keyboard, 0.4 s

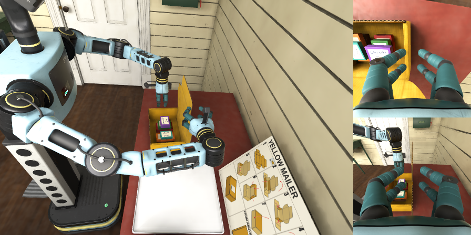R 110 517 562, -16 21 97, 99 3 15, 31, tips 18 -23 131, 19 23 130, -19 23 130, -19 -23 130. L -30 702 836, 0 100 -5, -14 5 99, 23, tips 18 19 131, 19 -19 131, -19 -20 131, -19 20 131. Base. Camera 1594, 5 69 72, 100 -8 0

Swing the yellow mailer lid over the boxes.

R> d1 z5 thumb 0 -7 1 index 0 10 3 middle 0 10 2 ring 0 -10 3 L> a1
